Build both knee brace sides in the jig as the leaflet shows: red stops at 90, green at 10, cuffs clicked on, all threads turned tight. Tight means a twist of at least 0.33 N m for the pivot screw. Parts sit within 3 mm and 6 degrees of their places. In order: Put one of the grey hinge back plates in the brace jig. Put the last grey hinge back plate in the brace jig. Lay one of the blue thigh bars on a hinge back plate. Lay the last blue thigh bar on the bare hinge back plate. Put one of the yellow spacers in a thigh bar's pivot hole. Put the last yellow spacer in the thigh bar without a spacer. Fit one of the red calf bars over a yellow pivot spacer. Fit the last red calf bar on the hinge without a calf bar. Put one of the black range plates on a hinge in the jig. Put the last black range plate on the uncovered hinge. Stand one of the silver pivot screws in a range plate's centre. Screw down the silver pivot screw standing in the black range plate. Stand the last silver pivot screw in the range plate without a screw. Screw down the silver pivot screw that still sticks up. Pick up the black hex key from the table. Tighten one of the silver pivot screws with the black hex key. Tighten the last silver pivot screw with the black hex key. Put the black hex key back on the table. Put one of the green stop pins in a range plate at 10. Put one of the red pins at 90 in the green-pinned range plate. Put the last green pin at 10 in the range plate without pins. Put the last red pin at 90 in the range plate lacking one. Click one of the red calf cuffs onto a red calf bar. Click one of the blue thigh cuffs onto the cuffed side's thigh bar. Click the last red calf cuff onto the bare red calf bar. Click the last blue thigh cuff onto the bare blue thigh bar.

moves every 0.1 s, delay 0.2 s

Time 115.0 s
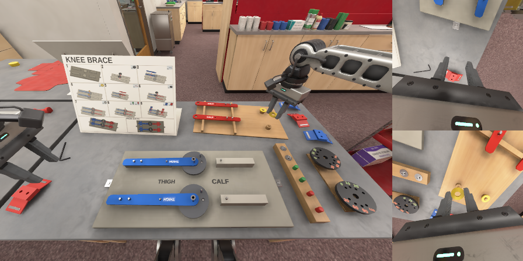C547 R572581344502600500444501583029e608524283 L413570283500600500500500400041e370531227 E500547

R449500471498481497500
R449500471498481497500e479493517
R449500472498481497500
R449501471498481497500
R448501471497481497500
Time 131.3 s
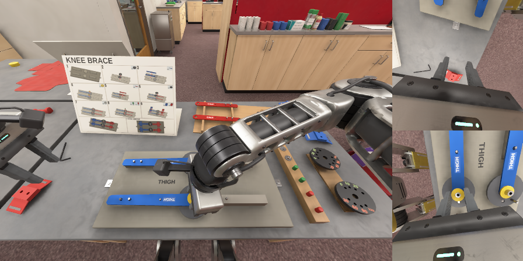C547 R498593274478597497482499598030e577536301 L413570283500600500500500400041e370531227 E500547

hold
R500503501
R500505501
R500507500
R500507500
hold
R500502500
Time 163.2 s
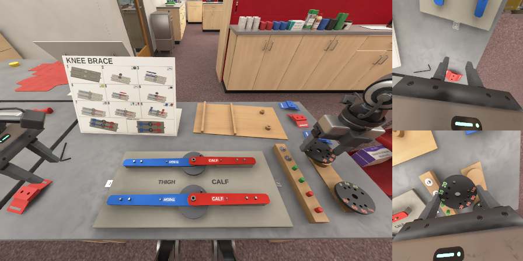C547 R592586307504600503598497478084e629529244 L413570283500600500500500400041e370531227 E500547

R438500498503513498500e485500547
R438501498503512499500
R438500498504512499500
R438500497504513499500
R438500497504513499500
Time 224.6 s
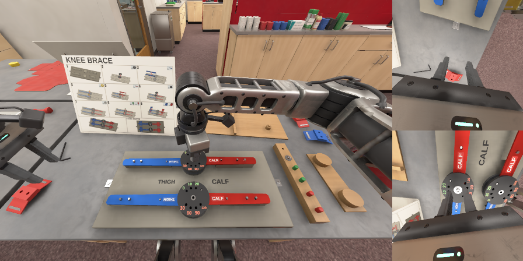C547 R499583303500600500529500404025e570536303 L413570283500600500500500400041e370531227 E500547

hold
hold
B499500500
B494500500
B486500500
B484500500
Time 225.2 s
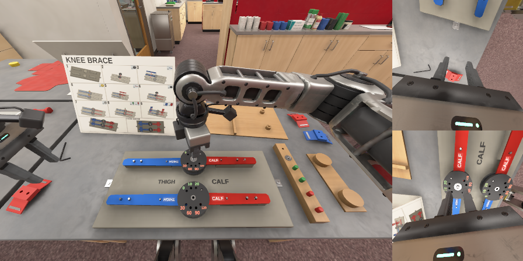C547 R499581303500600500529500404025e570535302 L413570283500600499500499400041e370531227 E500547

hold
hold
hold
hold
hold
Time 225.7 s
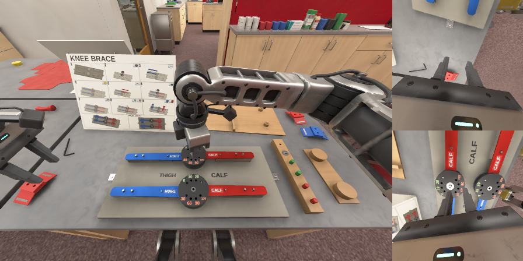C547 R499581303500600500529500404025e570535303 L413570283500600500500500400041e370531227 E500547

hold
R506500501500497500500
R514500501500492500500
R526500503500485500500
R538500504500479500500
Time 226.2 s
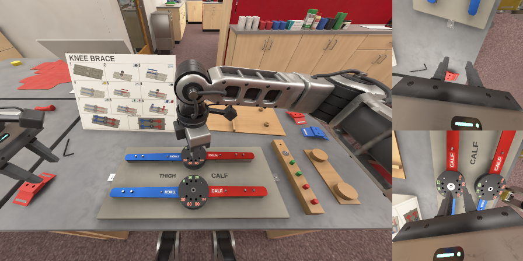C547 R500581303501600500533500405025e573535302 L413570283500600500500500400041e370531227 E500547

R548500506500473500500
R554500506499469500500
R556500506499468500500
R556501507500468499500
R556501507500468499500
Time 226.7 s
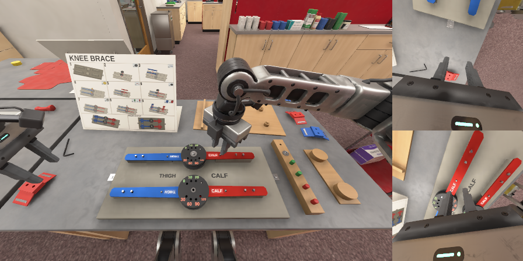C547 R524581306500600500572500430025e598535291 L413570283500600500500500400041e370531227 E500547

R556500507500468500500
R556500506500468500500
R556500506500467500500
R556500507500467499500
R554501507500469499500
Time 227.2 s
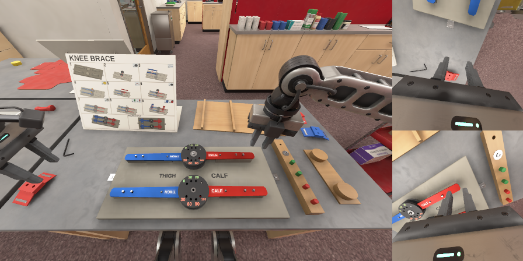C547 R555581310500600500599500483025e618533270 L413570283500600500500500400041e370531227 E500547

R546505505500474500500
R535509504500479500500
R522509503500487499500
R511507501500493499500
R504504501
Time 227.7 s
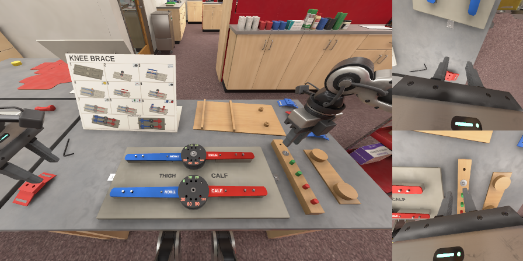C547 R579584312500600500595501531025e625532257 L413570283500600500500500400041e370531227 E500547

hold
hold
hold
hold
hold
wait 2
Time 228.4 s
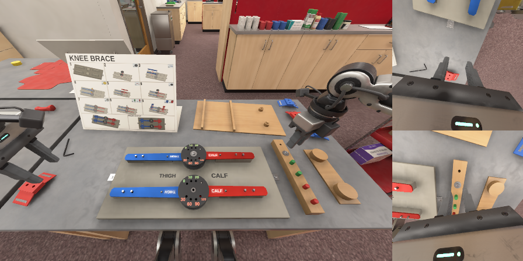C547 R581585313500600500594500534025e626532256 L413570283500600500500500400041e370531227 E500547

hold
R500506500
R500512500
R500521500
R500526500
R500523499
R500516500e501500499
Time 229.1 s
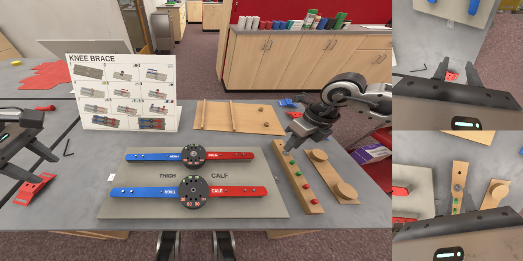C547 R581594313500600500594500534025e625535256 L413570283500600500500500400041e370531227 E500547

hold
R500502501
hold
R500500500500500500475
hold
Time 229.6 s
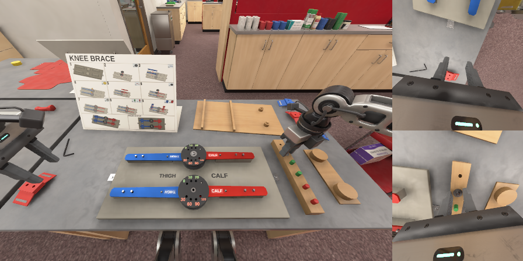C547 R581598313500600500594500534025e625535256 L413570283500600500500500400041e370531227 E500547

hold
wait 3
R500498500
R500493500
R500483500
R499474499500498500500
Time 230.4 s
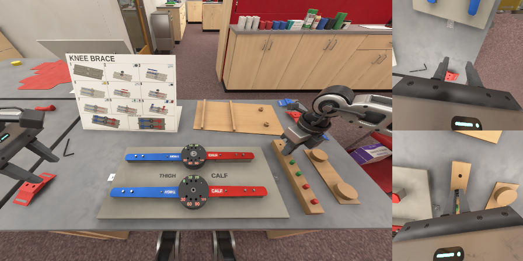C547 R581597313500600500594500534008e625534256 L413570283500600500500500400041e370531227 E500547

R491472496500488500500
R481475492500475500500
R473484489500463500500
R467494486499456500500
R464500485499453500500
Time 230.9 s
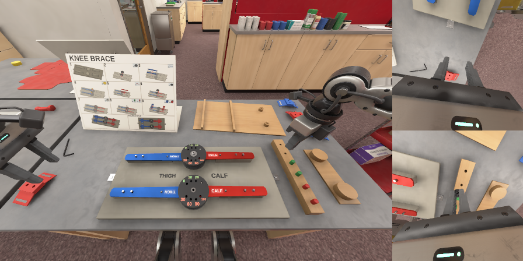C547 R575584310500600501582499557008e625532258 L413570283500600500500500400041e370531227 E500547

R463500485500451500500e489500521
R464500485500451501500
R464500485500451501500
R464500485500451500500
R463500486500451500500
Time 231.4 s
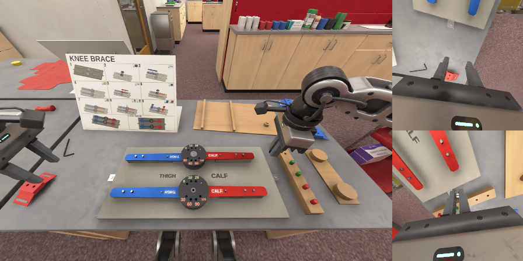C547 R556584302500600500505500600008e619534270 L413570283500600500500500400041e370531227 E500547

R463500485499452500500
R464500485500452500500e475501528
R464500485500451500500e473499528
R464500485500451500500e470501527
R464500485500451500500e466501526
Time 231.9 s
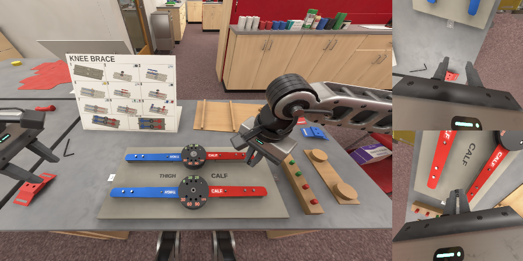C547 R536584294500600501423500564008e605535285 L413570283500600500500500400041e370531227 E500547

R464500485499451500500e463500525
R463500485499452500500
R463500485500452501500
R464500485500451501500
R465501485500452500500
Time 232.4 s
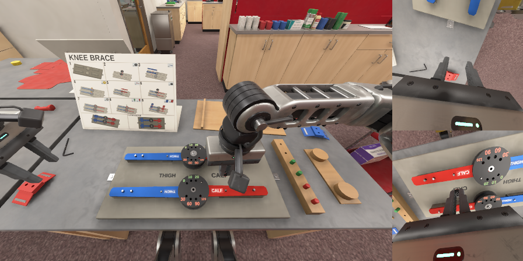C547 R516583286500600500403500476008e584535299 L413569283500600500500500400041e370531227 E500547

R470504488500459500500
R476507491500468501500
R485507494500480501500
R492506496500489500500
R497504498
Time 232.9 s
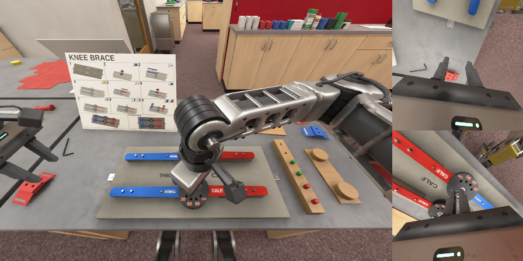C547 R500585279500600500445500416008e567536303 L413569283500600500500500400041e370531227 E500547

hold
hold
hold
hold
hold
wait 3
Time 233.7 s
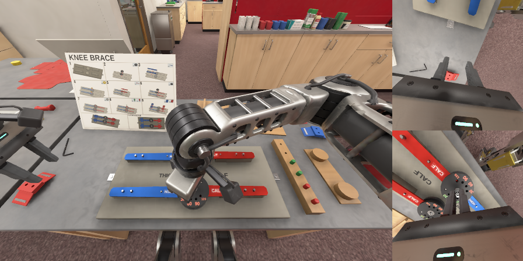C547 R499587279500600500450500413008e566536303 L413569283500600500500500400041e370531227 E500547

R500502501
R500504502
R500504501
hold
R499502500
R499503500
hold
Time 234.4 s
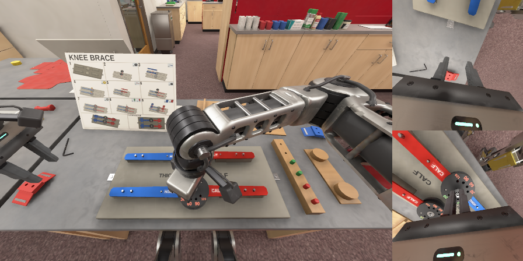C547 R499588279500600500450500413008e566537303 L413569283500600500500500400041e370531227 E500547

R500501500
hold
hold
hold
R500501500
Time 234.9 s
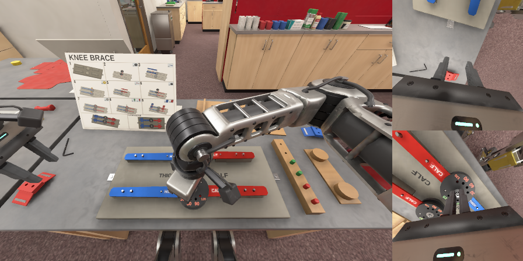C547 R498589279500600500450500413008e566538303 L413569283500600500500500400041e370531227 E500547

R500503500500504500500
R500502500500523501500
R500501501500544500500
R500501501500555500500
R500501501500557500500
R500501501500557500500
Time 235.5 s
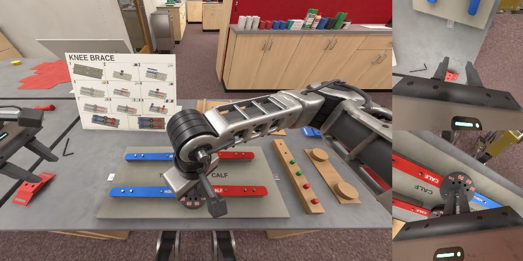C547 R498589279500600500412500453008e567540303 L413569283500600500500500400041e370531227 E500547

R501501501500556500500
R501501501500556500500
R500501501500557500500
R500501501500557500500
R500501501500557500500e500496500
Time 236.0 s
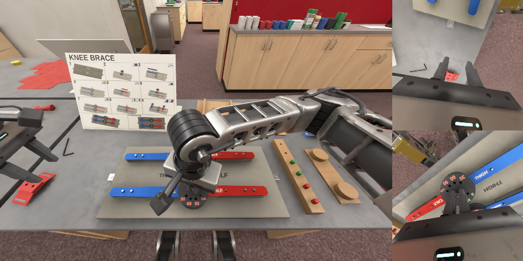C547 R498589279500600500416500554008e566543302 L413569283500600500500500400041e370531227 E500547

R500501501500557500500
R500501501500557500500
R501501501500556500500
R501501501500556500500e501495501
R501501501500557500500
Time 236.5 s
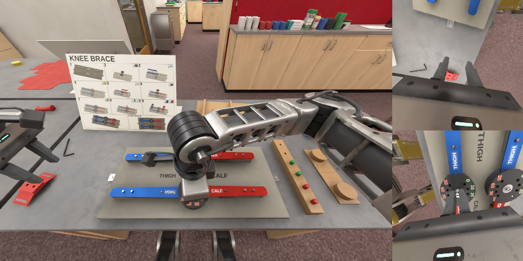C547 R498590279500600500506500600008e566545302 L413570283500600500500500400041e370531227 E500547

R500501501500557499500
R500501501500556499500
R500501500500556500500e500505499
R500501500500557500500e501494501
R500501500500557500500
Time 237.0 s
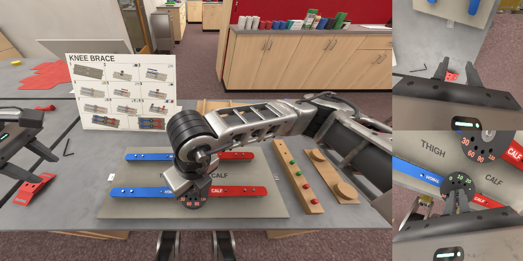C547 R498590279500600500590500543008e566545302 L413570283500600500500500400041e370531227 E500547

R500501500500556500500e501501500
R500501500500556500500
R500501500500557500500
R500501500500553500500
R500501500500533500500
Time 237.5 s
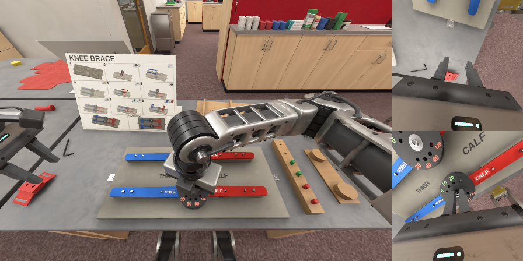C547 R499590279500600500581500442008e566546302 L413570283500600500500500400041e370531227 E500547

hold
hold
R500501500500500500500
hold
R500501500500500500518
hold
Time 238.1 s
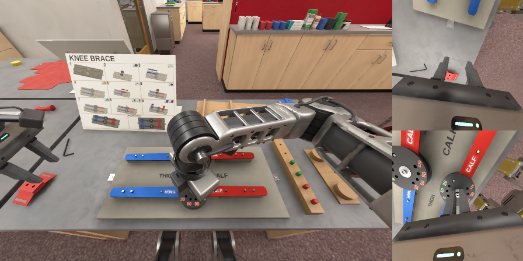C547 R499590279500600500561500421008e566547301 L413570283500600500500500400041e370531227 E500547

hold
hold
R500500500500495500500
R500499500500476500500
R500498500500456500500
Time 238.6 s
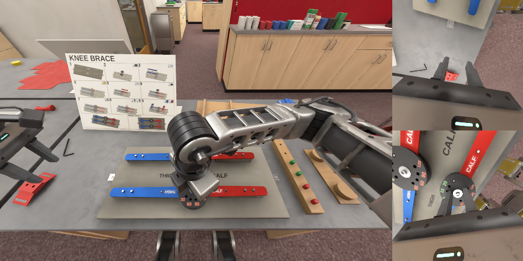C547 R499590279500600500563500422026e566547301 L413570283500600500500500400041e370531227 E500547

R500499500500446500500
R500500500500445500500
R500500500500445500500
R500500500500444500500
R500500500500444500500
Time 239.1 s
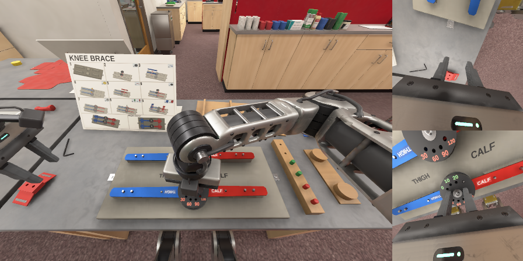C547 R499590279500600500600500505026e566543302 L413570283500600500500500400041e370531227 E500547

R500499500500444500500
R500500500500444500500
R500500500500444500500
R500500500500445500500
R500500500500445500500
